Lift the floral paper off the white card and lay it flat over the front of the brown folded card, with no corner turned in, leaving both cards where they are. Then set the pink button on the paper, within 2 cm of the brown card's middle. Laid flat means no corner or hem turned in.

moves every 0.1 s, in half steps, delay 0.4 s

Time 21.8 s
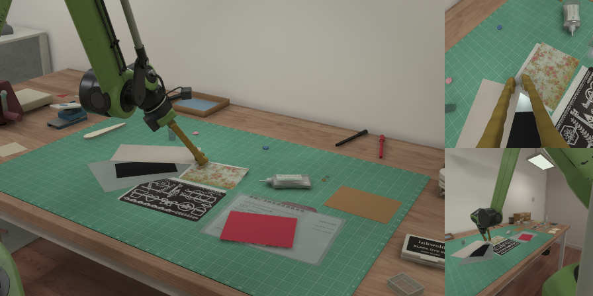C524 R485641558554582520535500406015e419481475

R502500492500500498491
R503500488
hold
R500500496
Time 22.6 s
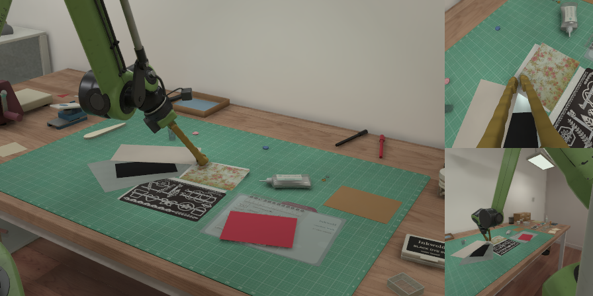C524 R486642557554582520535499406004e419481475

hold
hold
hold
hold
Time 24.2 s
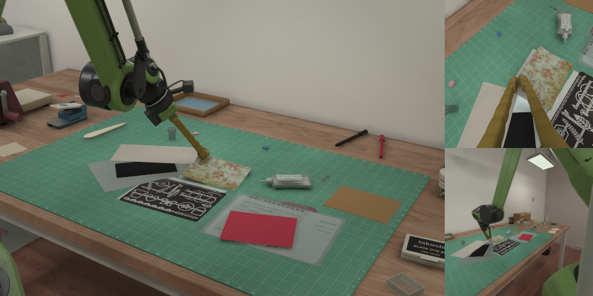C524 R487637556554582520535499406003e418478471

R500492498
R504482494
R507468488
R511456483
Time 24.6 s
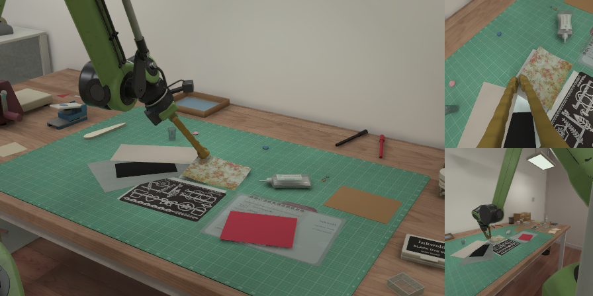C524 R487637556554582520535499406003e418478471

R517444479
R523438477
R527442475
R527448475502500500500
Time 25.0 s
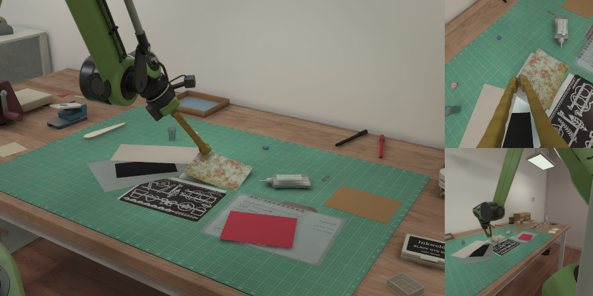C524 R488631554554582519535499406003e417475465

R523458481
R517466485
R512476489
R506482492
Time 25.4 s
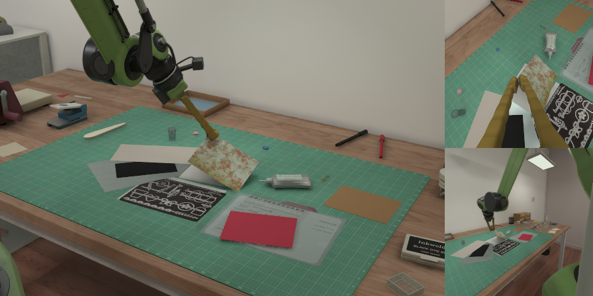C524 R494619549554582520535500406003e415469453

R502492496
hold
hold
hold
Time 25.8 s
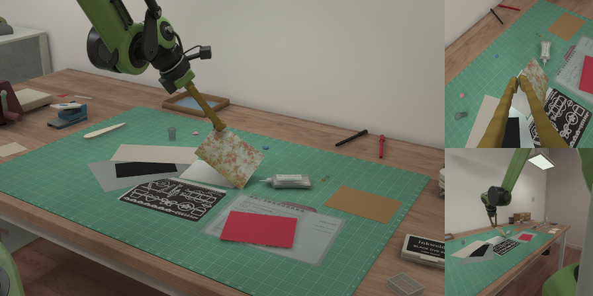C524 R497614547554582520535500406003e414466448

hold
R502484494
R505466488
R511442479
R517426473
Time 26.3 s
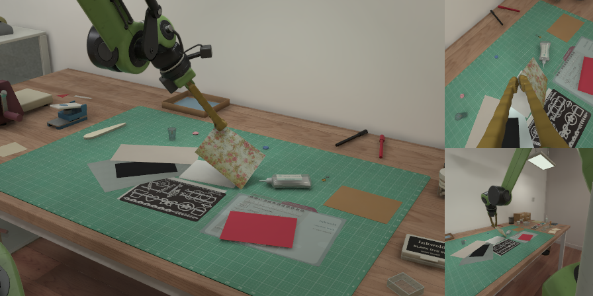C524 R497614547554582520535500406003e414466448

R530424465500502500500
R548434460500504498500
R570458459500506498500
R584480456500506498500
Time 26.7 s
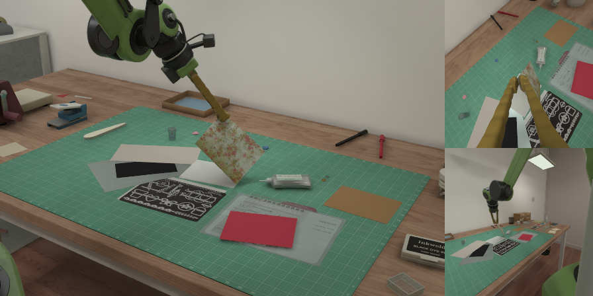C524 R500604543554582520535500406003e410463438

R590494458500508498500
R590498456500508498500
R590498456500508498500
R590498456500508498500
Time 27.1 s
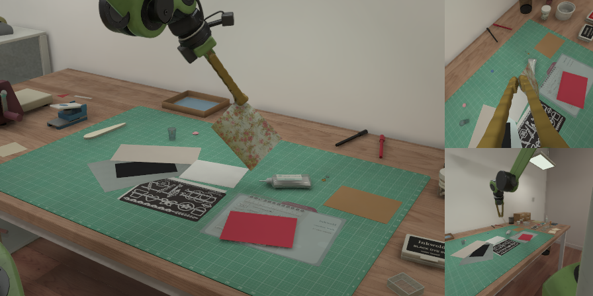C524 R516595533554582518531500405003e410461431

R588498458500508498500
R588496458500508498500
R588496458500506498500
R590498458498506498500
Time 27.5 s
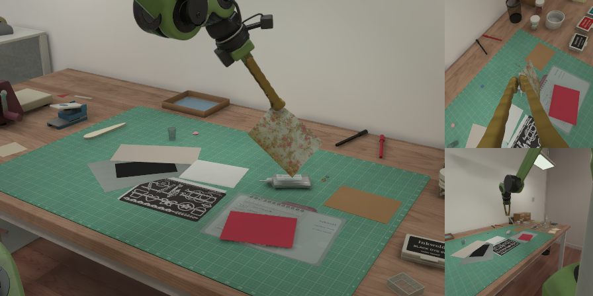C524 R533595525555582515526500404003e416462432

R586506456
R582516460500504498500
R568528463
R553534472
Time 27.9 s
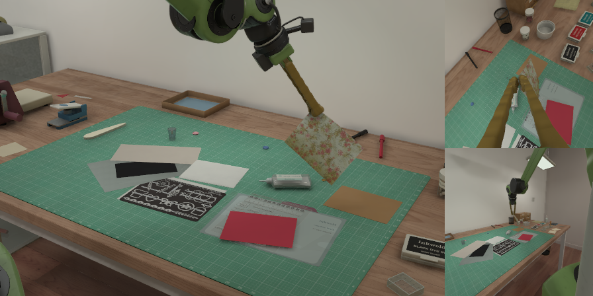C524 R552595517556582512522500402003e424464433

R533528481
R519516487500500500500
R508506494
hold
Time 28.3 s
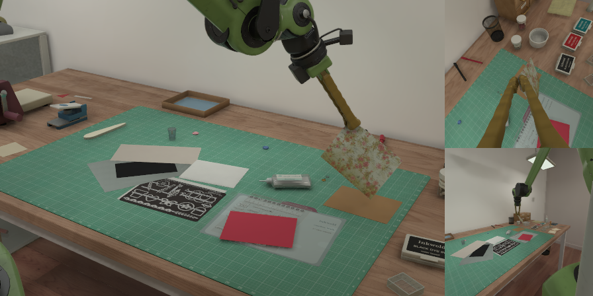C524 R567600509556582512520500402003e434468436

hold
hold
hold
hold
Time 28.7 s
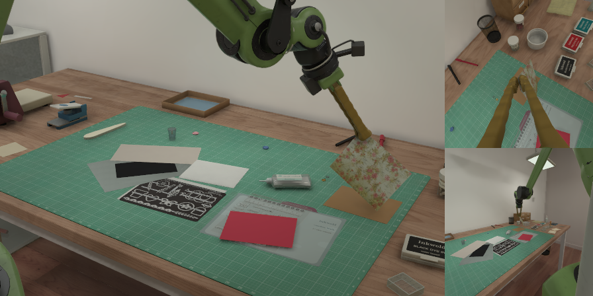C524 R570603508556582512520500402003e437469437

hold
hold
hold
hold
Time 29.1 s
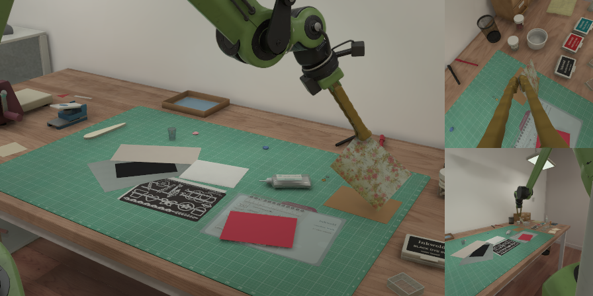C524 R570603508556582512520500402003e437469437

R502502498
R506508496
R512516495500498500500
R512524497500496500500
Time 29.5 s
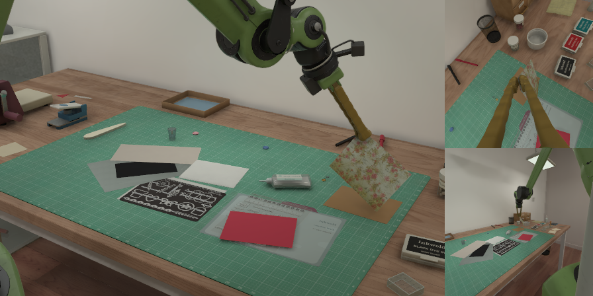C524 R570603508556582512520500402003e437469437

R506530510500496500500
R497532522500494500500
R489532530
R487532531500496500500
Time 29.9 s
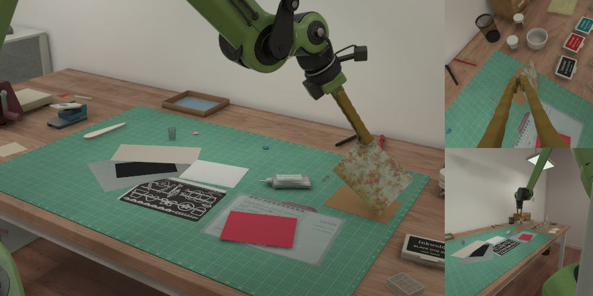C524 R572607507556582512522500402003e440471438

R487534531
R487534529500498502500
R489536529
R491536524
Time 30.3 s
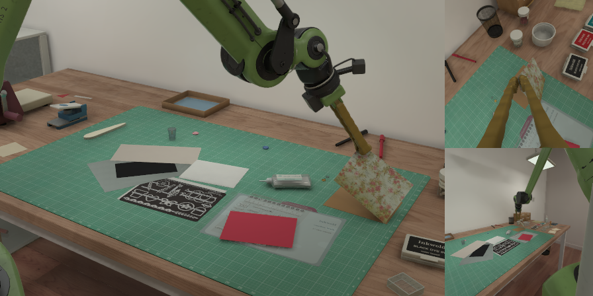C524 R571614513556582514525500403002e444474442

R491538522
R491540520
R495540516
R497542514
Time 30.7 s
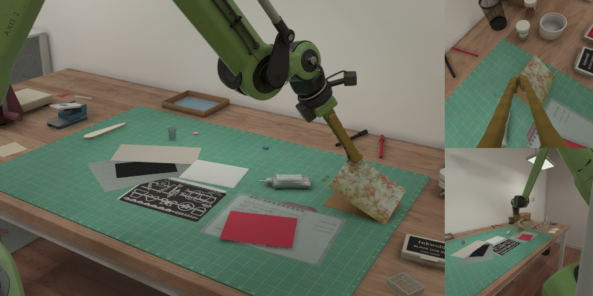C524 R569622518555582514526500403002e448478448

R496542510
R498540508
R500534506
R498526504
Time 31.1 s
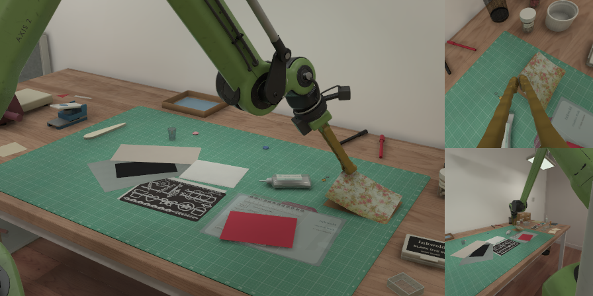C524 R568631522555582514526500403002e453483453

R498516502
R498510502
hold
R498498500
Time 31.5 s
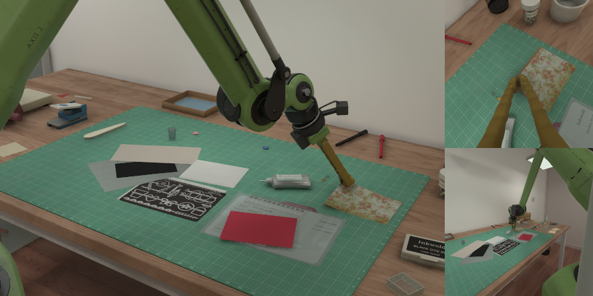C524 R568640524555582514526500403002e457487457

hold
hold
R498496498500500498530
hold
R498492500
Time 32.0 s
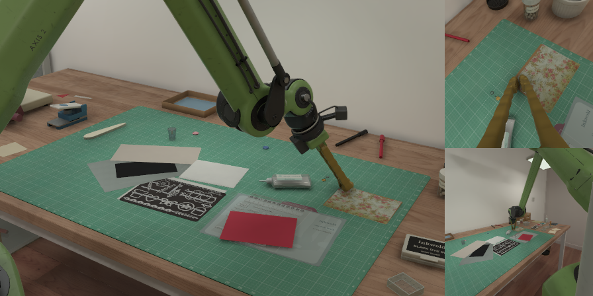C524 R568641524555582514526500403002e457488458

R500486500
R500476500
R500468500
R498462500
R498460500
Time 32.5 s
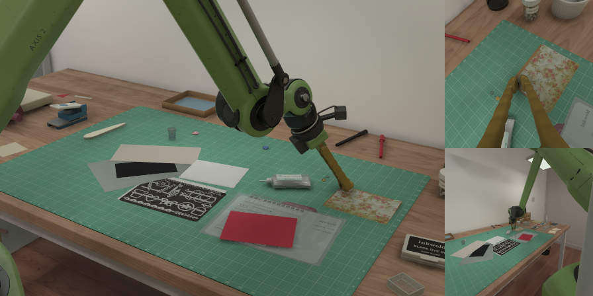C524 R568640524556582514526499403013e457488457

R498464500
R498472500
R498480498
R500486498
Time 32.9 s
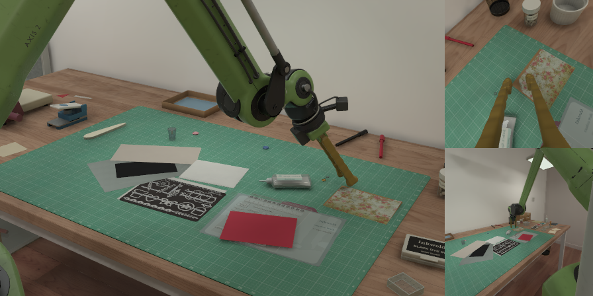C524 R568634524556582514526499403032e453484455

R500492500
hold
hold
hold
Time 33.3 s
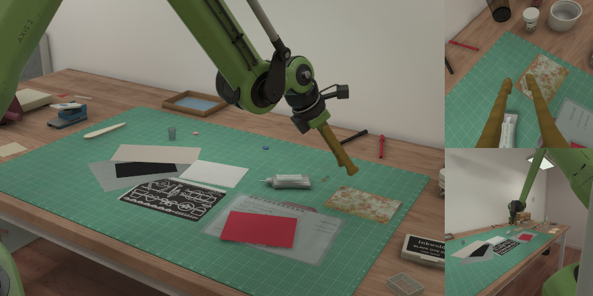C524 R568629524556582514526499403032e451482453

R486494509
R473488523
R454480542
R438478557
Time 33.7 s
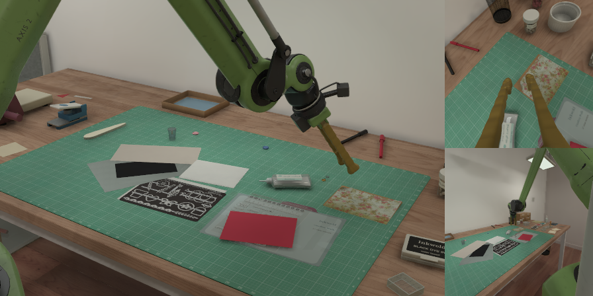C524 R568628524556582514526500403032e451482453

R423482567
R419490574
R415496578
R417496576
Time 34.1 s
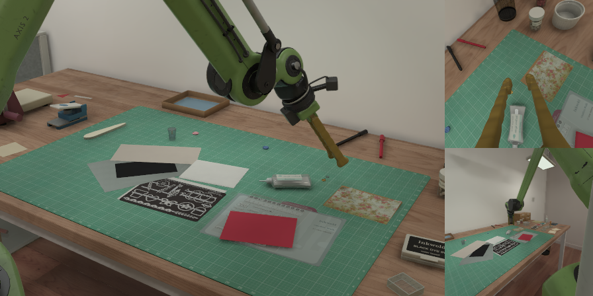C524 R559625532556582514526499403032e446480455

R415498576
R417498576
R415498576
R415496576
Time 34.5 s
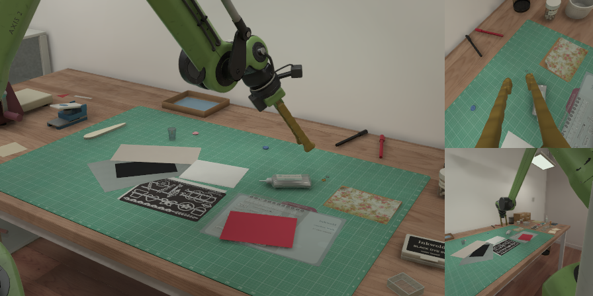C524 R542624548556582514526499403032e438479461

R415498576
R415498576
R417498576
R417496576
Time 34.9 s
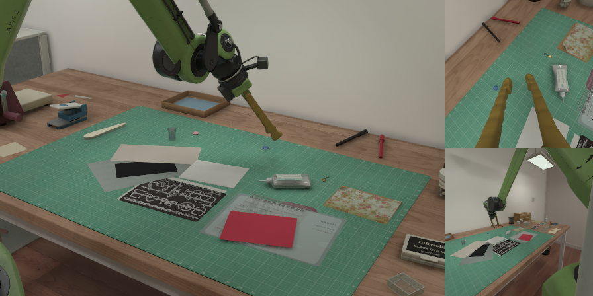C524 R523624566556582514526499403032e431481468

R415498576
R415498574502500500500
R415498576
R417502576
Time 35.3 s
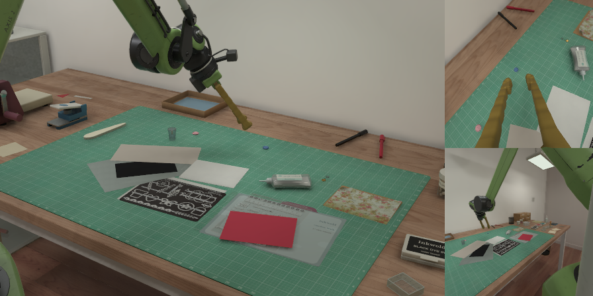C524 R506624583556582514526499403032e424483476

R421514572
R427530563
R450548544
R473558521
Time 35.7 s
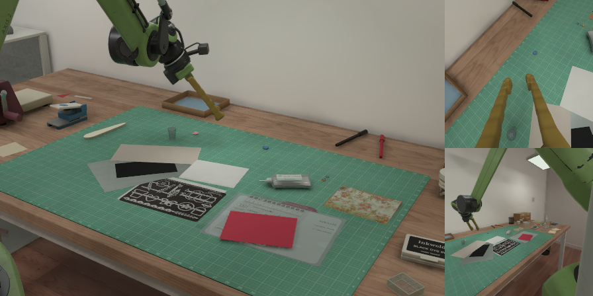C524 R491624597556582514525500403032e417487484

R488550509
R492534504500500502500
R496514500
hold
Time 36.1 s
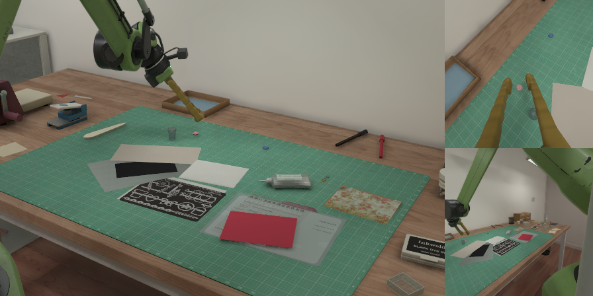C524 R480634606556582515525500403032e414495493

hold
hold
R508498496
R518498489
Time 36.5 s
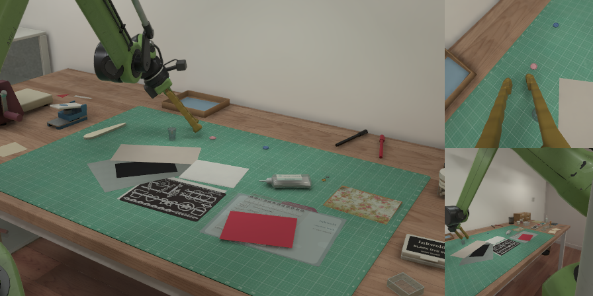C524 R479638607555582515525500403032e414497496

R533498479
R545498470
R551498468
R543498474500502498500
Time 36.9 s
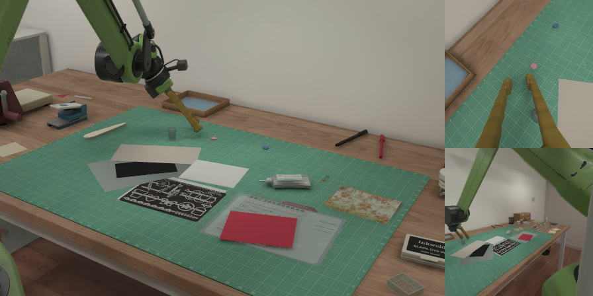C524 R482638606555582515525500403032e415497496

R529498481
R517498487
hold
R502498498
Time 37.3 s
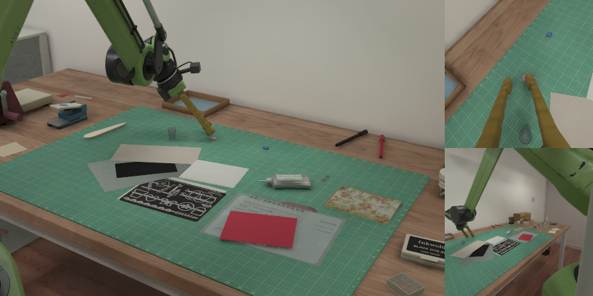C524 R492638600556582514525500403032e420496493

hold
hold
hold
R500502498
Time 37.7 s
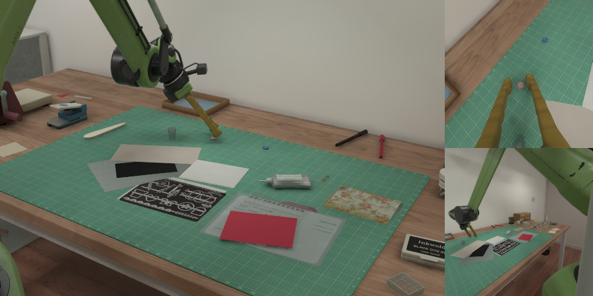C524 R493639599556582514525500403032e421496492

R500506496500498500500
R500510496
R498510498
R498510500
R498510500
R498508500
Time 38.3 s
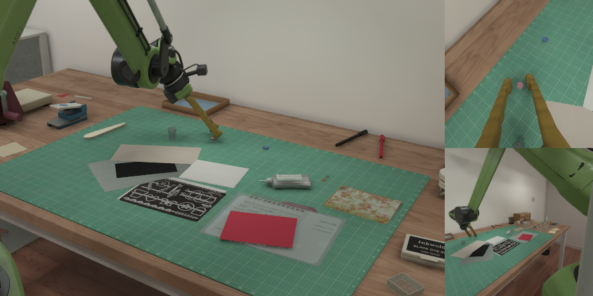C524 R493640598556582515525500403032e421496493

R498498498
hold
hold
hold
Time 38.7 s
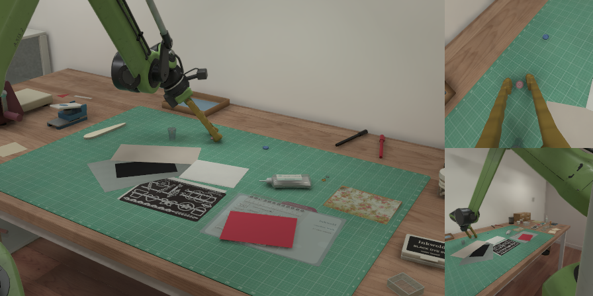C524 R493642598556582515525500403033e421497494

hold
hold
R498500500
R498502500
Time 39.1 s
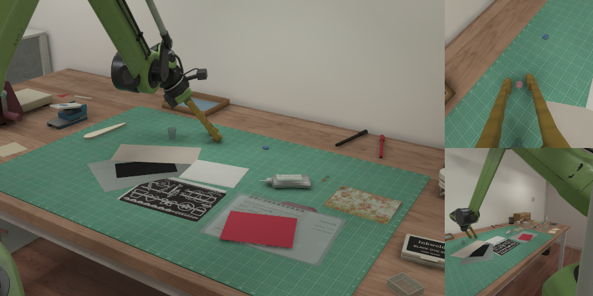C524 R493642598556582515525500403032e421497494

hold
hold
R498502500500500500490
R498502500502500500490
R498502500502500500490
hold
R498502502500500500488
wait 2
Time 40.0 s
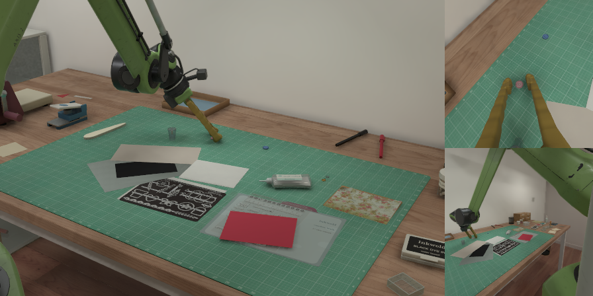C524 R493642598556581515525501403030e421497493

R500504500
hold
hold
R500494500
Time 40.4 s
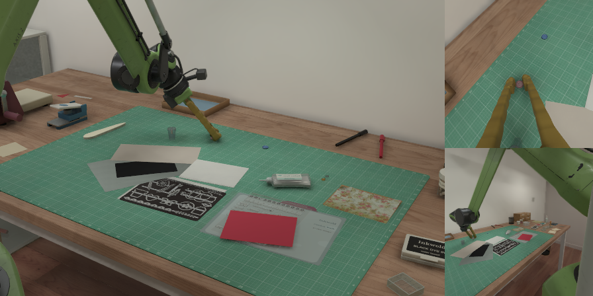C524 R493642598556581515525501403016e421497494

R500482500
R500462498
R500448498
R502448496
R506456492
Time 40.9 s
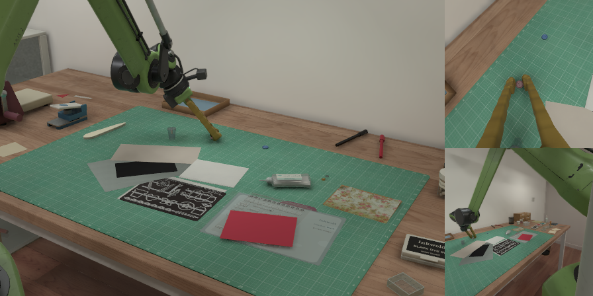C524 R493640598556582515525501403016e421496493

R508470490
R506480492
hold
hold
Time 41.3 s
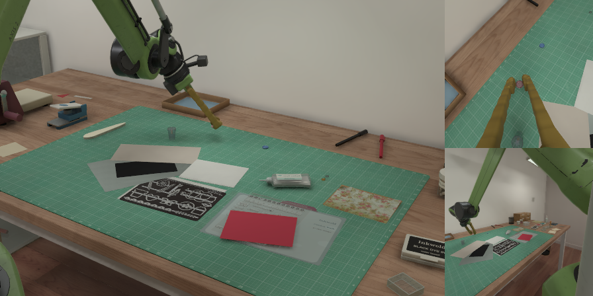C524 R494630597556582515525500403016e420491488

R498498500
hold
R500498498
R508498490
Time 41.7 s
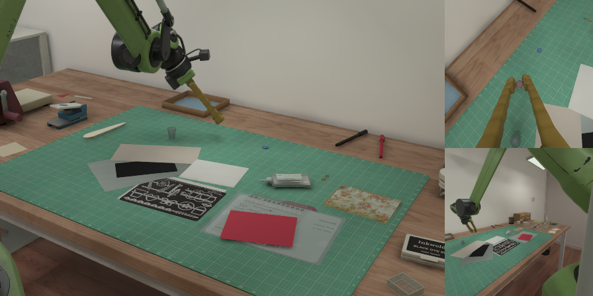C524 R495629596556582515525501403016e420490486

R521496475
R540494456
R555494438500502502500
R567496425
R571496421500504500500
R573494421
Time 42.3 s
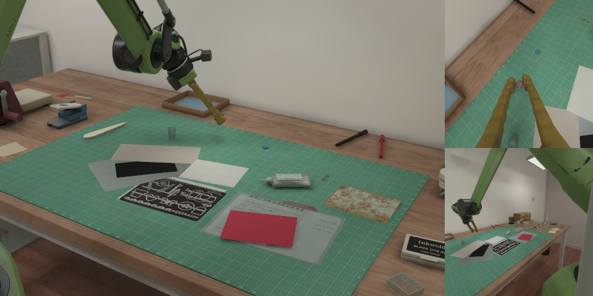C524 R498628593556581515525501403016e422488484

R572492419498504498500
R573494421
R573494421500504500500
R572494419500504500500
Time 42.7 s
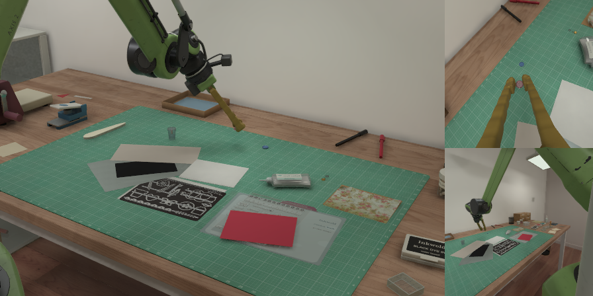C524 R515628576556582514523501403016e428484476

R572494419500504500500
R572494419498504498500
R572494419498504498500
R573494421500504500500
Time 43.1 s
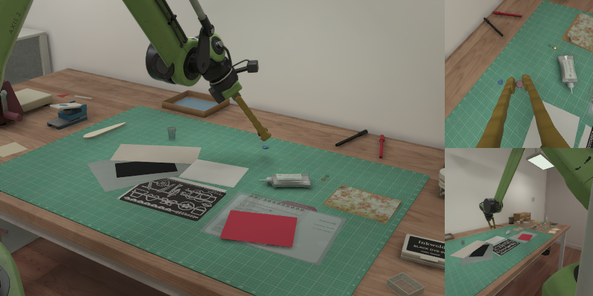C524 R528627561556582513521501402016e434481468

R573494421500504500500
R572494419
R574494419498504498500
R574494419
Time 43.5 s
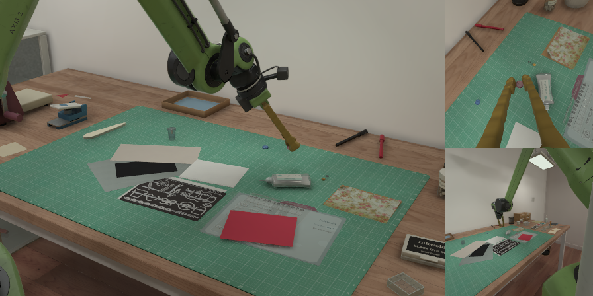C524 R544626544556582511519500402016e440480460

R571498421
R567512425
R561532433
R542552454
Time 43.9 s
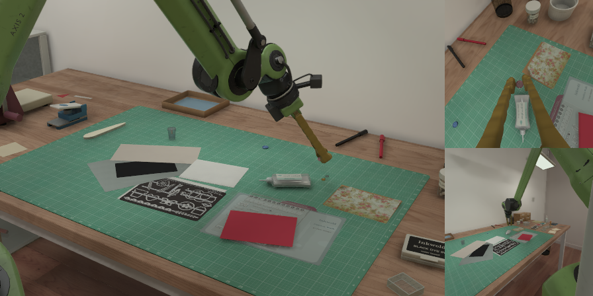C524 R559626527556582510517500401016e446480453

R523560471
R507550488
R506534494
R502518496
